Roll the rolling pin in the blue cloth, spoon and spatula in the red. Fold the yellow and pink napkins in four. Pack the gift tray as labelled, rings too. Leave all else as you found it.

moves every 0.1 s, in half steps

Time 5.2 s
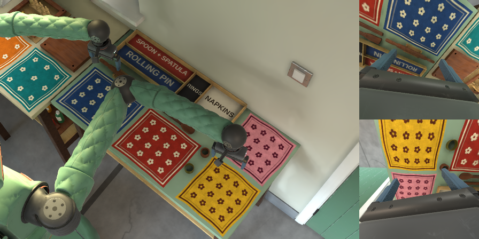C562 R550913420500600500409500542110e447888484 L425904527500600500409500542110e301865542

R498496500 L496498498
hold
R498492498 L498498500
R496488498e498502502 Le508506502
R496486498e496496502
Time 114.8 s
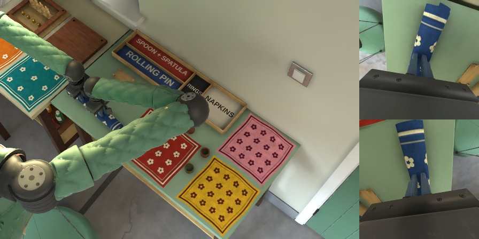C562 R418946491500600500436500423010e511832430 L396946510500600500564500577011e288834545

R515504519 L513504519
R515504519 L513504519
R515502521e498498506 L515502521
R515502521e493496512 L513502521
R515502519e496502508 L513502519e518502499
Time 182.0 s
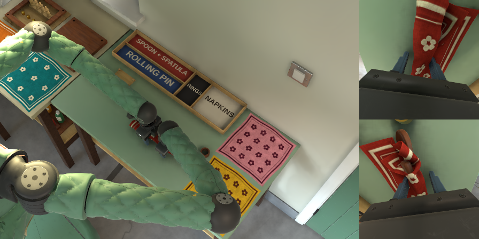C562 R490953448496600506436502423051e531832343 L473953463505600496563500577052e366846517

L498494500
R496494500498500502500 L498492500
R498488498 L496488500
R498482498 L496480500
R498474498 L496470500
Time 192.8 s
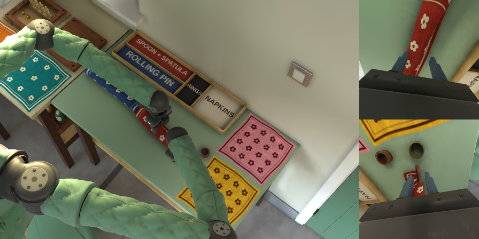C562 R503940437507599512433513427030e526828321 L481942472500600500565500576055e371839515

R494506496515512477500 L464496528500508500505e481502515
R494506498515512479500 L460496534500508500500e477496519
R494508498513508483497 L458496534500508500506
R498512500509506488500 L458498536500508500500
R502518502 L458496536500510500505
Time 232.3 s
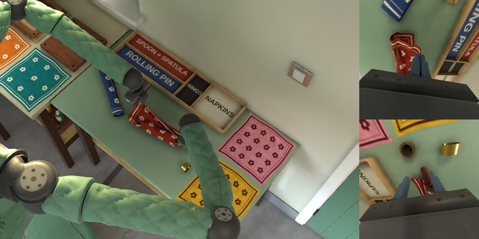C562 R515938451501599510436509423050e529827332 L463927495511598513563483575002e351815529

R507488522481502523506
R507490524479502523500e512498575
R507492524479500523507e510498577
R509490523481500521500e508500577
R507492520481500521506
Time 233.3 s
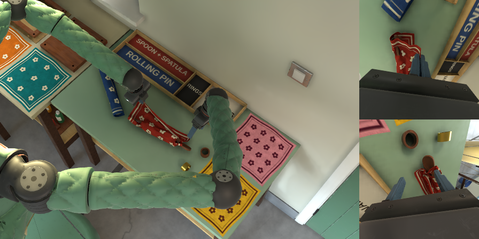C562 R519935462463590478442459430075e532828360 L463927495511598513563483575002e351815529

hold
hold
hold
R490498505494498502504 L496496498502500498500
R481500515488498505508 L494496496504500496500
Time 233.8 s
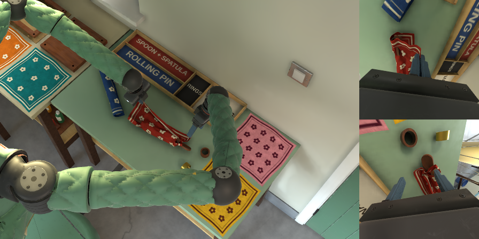C562 R518935463461588474444455431075e532828363 L463927494512598514563481575002e351814529

R471502526486498505500 L492496494504500496500
R460502534484496507511e491512588 L492496492504500496500
R452504543482494507500e488514604 L491496487506500494500
R445504547481496509505e484520609 L489494485506500494500e510502495
R445506547481496509500e478528605 L487496485504500496500
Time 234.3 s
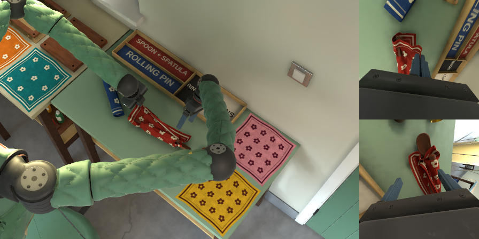C562 R507937474456579458450440438092e530831383 L461926492516597519562475574002e351813529

R445502551481496509504e474526609 L491488485506500494500
R448508543482496507500 L491496485
R456504538484496507504 L491496487504500496500
R469498526486496507500 L494492492504500496500
R475500517488496505500 L494498492504500496500
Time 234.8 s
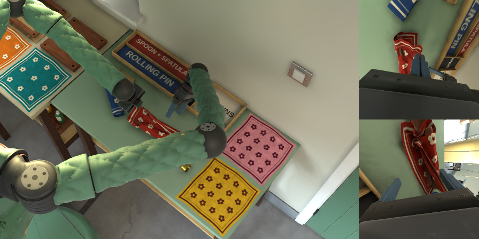C562 R495939484453568444457427447100e524836404 L459926489520595523561470573002e351810528

R488498507492498502500
hold
hold
hold
R498490498508500494493 L498498502498500502500
R500484496515500489487 L500500504494500506500
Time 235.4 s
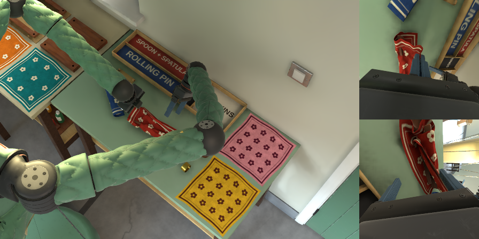C562 R494939485454569444456427447100e523836405 L459926489519595523561470573002e351810528

R502476492519500483500 L502502506492500508500
R501472490523500481490 L501504510490500507500
R501476488523500481500 L503504512490500507500
R501482488523502481494e510478468 L503506512490500507500
R499490486523502479500e510482462 L503512512490500503500
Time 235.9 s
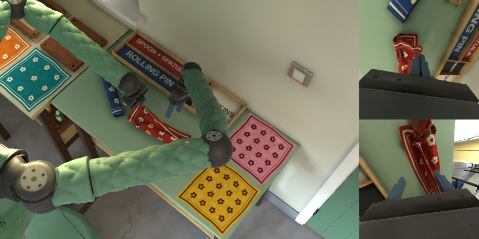C562 R495934483467585460446448434074e528828392 L461928492512598514563482575002e351814529

R495494480525500479495e510490459 L503518514488500499500e494538506
R490500471525500477500 L501524514486502497500e494544506
R488498465527500477495 L505522516486502495500e490548507
R482504459527500477500 L501534514486500495500
R480500459527500477494 L503534516486500493500
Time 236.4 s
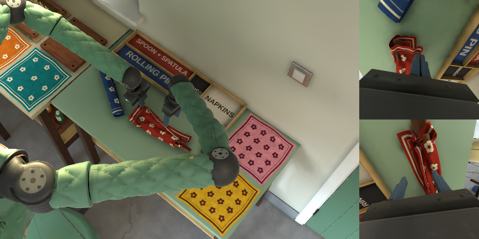C562 R493935475486598483438478425064e531824374 L462935496514599502563490577002e346824531

R478500459527500477500 L503534514484502493500
R478502459525500477495 L503532514486502495500
R480502463523500479500 L501528512486500495500
R482502469523500481495 L501524510486500495500
R485500477521500483500 L500516508488502495500
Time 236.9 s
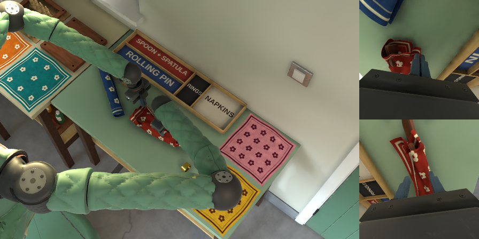C562 R488936465506599508436510424048e532826356 L463945500518598488564497577002e341838533

R491498483517500487500e499502486 L498510506492502496500
R492498492510500493500 L498504502494500498500
hold
hold
hold
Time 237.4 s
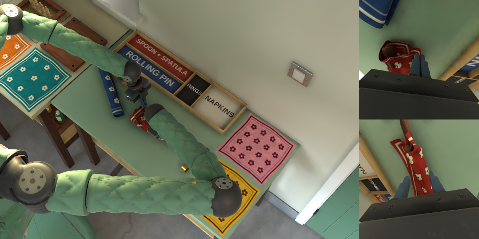C562 R487936463513598516437520425048e532826353 L464946501520597483564500577002e338841534

hold
R498506500496492502500
R498516500494484504500
R498524500494482504500
R498528500494482504500
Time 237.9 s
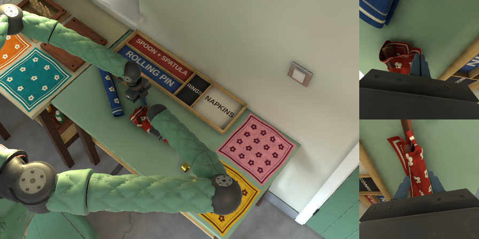C562 R487941463508599513445516418048e532827355 L464946501520597483564500577002e338841534

R500526502496490504500
R498524502498496502497
R498524500
R500526500
R500524500
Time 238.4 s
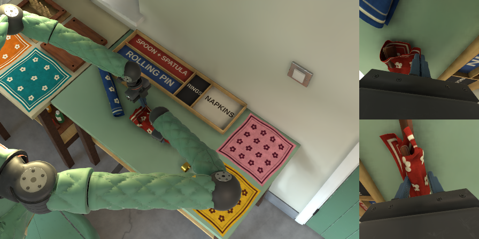C562 R488949463507599512448513416045e532829359 L464946501520597483564500577002e339841534

R498520500
R498514502
R500508502500500500496
hold
R498500500500500500496
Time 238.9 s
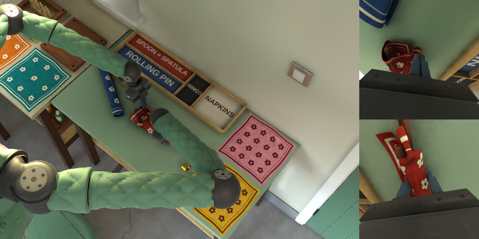C562 R488952464507599512448514416038e532831360 L464946501520597483564500577002e339841534

R500498500
R500498500500500500496
R500498500
R500500500500500500496
hold
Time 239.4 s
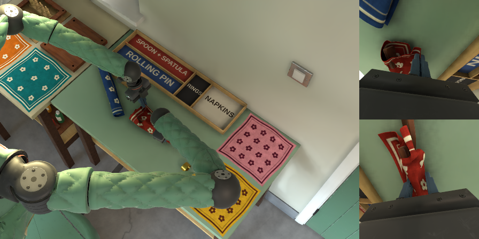C562 R489952465507599512448514416030e532831361 L464946501520597483564500577002e339841534

R498498500498500500496
R498498500
R500498500500502500496
hold
R498498500500500498496
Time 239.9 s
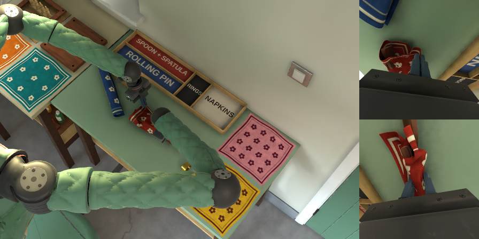C562 R489952465507599512448514416021e532831361 L464946501520597483564500577002e339841534

hold
R498498498500500500496
hold
hold
hold
R498500498498500500496
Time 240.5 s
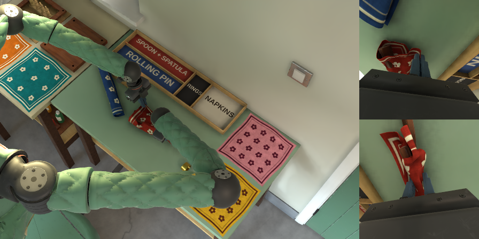C562 R489952465507599512448514416019e532831361 L464946501520597483564500577002e339841534

hold
hold
hold
R498496498496500502500 L496496498498500496500
R498492498492502506500e501490522 L496494498494500492500
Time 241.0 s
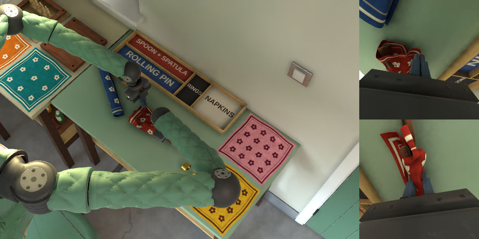C562 R489952465506599511448512416018e532831361 L463946501521596483564499577002e338842534

R498486500488502507500 L496494500491500489500
R498478500488502507496 L494494500489500487500e482532503
R496474498485504509500 L494492498489500485500
R496470498485504509500 L496488498489500485500
R498468500485504509496 L496490498489500485500
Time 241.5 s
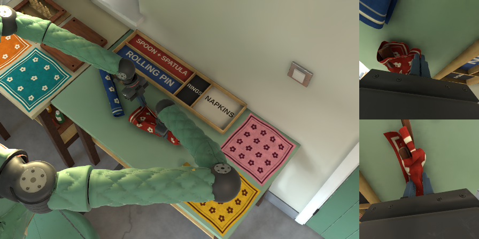C562 R489947465498600499445498417017e532827364 L463945501532591474564499576002e329847536

R498470498483504511500 L496492498487500485500
R498472498483504511500 L496492500489500487500
R498476498488504507500 L496494500491500487500
R498480498490502507506 L496494500491500489500
R496486498490502507500 L496494500492500492500
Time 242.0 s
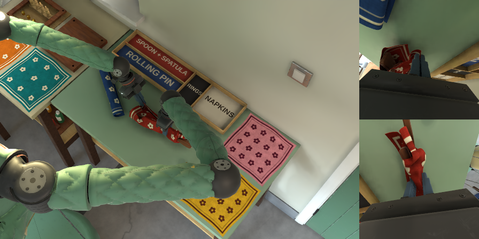C562 R489941465489598486443482419016e532826367 L463944501542584465564500576002e321855537

L496494500496500494500
L496496500
R498496498
hold
hold
hold
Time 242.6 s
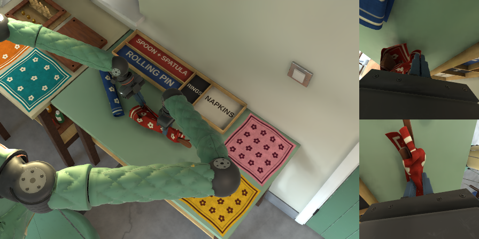C562 R489940465487598484443479420016e532826368 L463944501544582464564499576002e319857537

hold
hold
hold
hold
hold
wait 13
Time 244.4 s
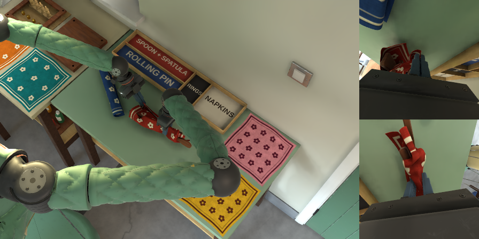C562 R489940465487598484443479420016e532826368 L463944501544582464564499576002e319857537

hold
hold
hold
hold
hold
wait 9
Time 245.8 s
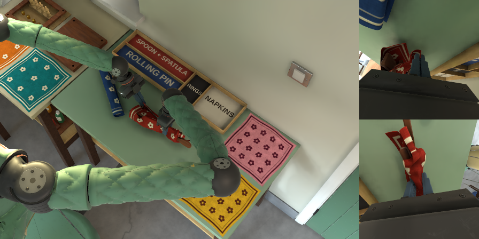C562 R489940465487598484443479420016e532826368 L463944501544582464564499576002e319857537

hold
hold
hold
hold
hold
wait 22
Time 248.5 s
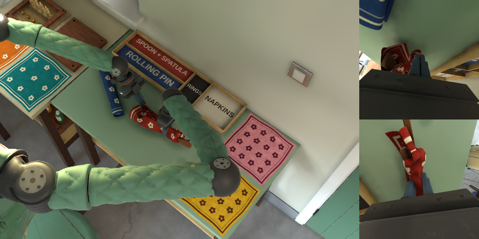C562 R489940465487598484443479420016e532826368 L463944501544582464564499576002e319857537

hold
hold
hold
hold
hold
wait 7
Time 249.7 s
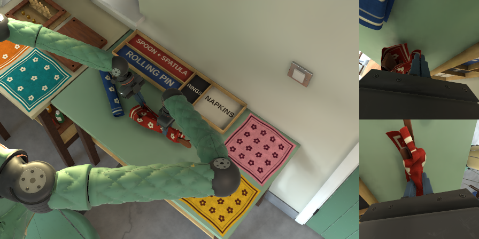C562 R489940465487598484443479420016e532826368 L463944501544582464564499576002e319857537

hold
hold
hold
hold
hold
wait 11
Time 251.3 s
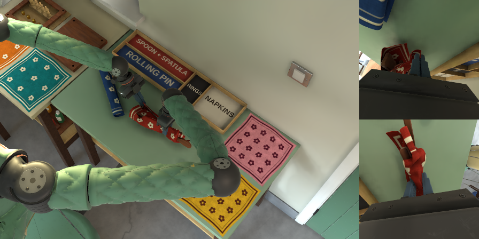C562 R489940465487598484443479420016e532826368 L463944501544582464564499576002e319857537

R498492498500500502500 L496500498
R498490498502502504500 L494506494e508510494
R500486498504502504500 L494512492e510514493
R500484498504502504500 L495514490e508518492
R498484498504502504500 L491512487e506522492
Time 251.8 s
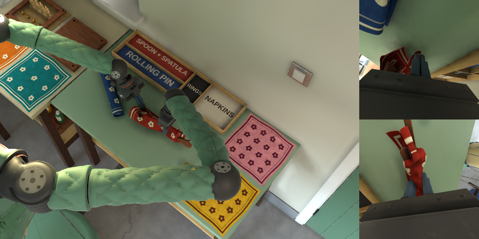C562 R489938465483598486443479421016e532825365 L462947499544582464564499576002e320858537

R498488498502500504500 L489510487e504518494
R498490500 L487506485e504516494
L483502481e502512496
L479500477e498508498
L475500473e496506500
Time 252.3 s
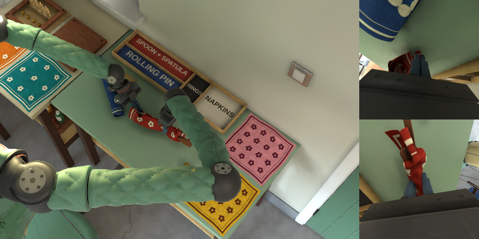C562 R489937465482597487443479420016e532825364 L458949494544582464564499577002e318859537

L475498473e496504500
L474496471498500500500e496504500
L474496471
L473494473
L475488475
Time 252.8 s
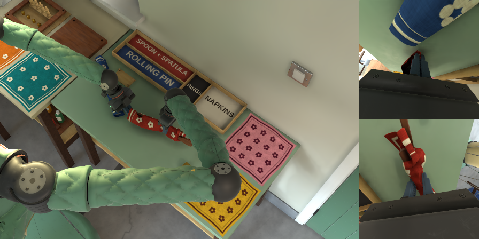C562 R489937465482597486444479420016e532825364 L452949486545582463564499577002e314857538

L479484479
L483478483
R500496500502502500506 L489474489
L490468491e504486502
L492466494
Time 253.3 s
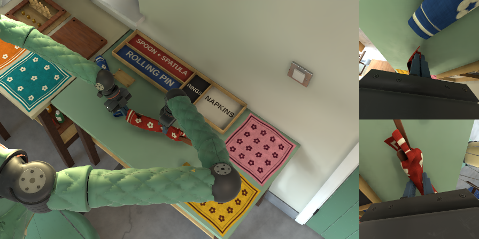C562 R489937465481597487444479420018e532825363 L449943483545582463564499577002e312853540

R498494498500502498506 L494462498
L496464498
R500496500 L498470500
L498478500
L498484500
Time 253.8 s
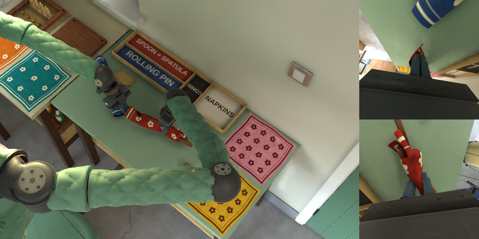C562 R489937465482597487444479420018e532825363 L449936483544582463564500577002e311849541

hold
hold
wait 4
R498502500498502498500 L496502498
R498508498496502500500 L496508498
R498514498496502500500 L496516500
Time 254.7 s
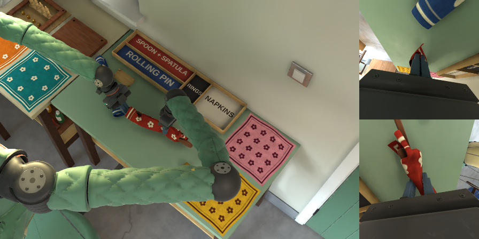C562 R489938465481597486444477420018e532826365 L449937483544582463564500577002e311849541

R496520498496502500500e498506534 L496522500e510518495
R496524498494500500500 L496526498
R498524498494500500500 L498526498
R498518498494502500500 L498520498
R498514496492502500500 L496514498
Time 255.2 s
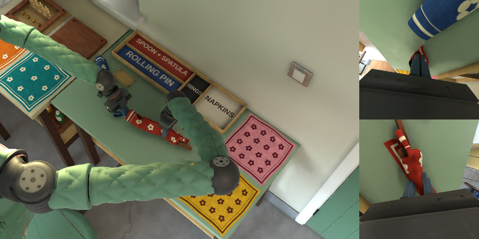C562 R488945464480596480444473422018e531827370 L449944483544582463564500577002e312853540

R498508498488500505500 L496508500500500502500
R496506498481500509500 L498506500496500504500
R498506498477500513500 L500504500494500504500
R498506498475500515500 L498504500494500504500
R498504498473500517500e488520567 L498502500494500504500
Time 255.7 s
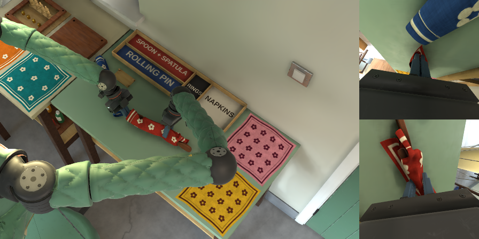C562 R488947464470588462450452428018e530830379 L449947483541582460564505577002e313856539

R496504496471500516500 L500500500494500506500
R496504496471500516500 L500500502494500506500
R498502498473500517500 L500500500494500506500
R496502498473500517500 L498498500494500506500
R496502498475500517500e480528565 L498498500494500506500
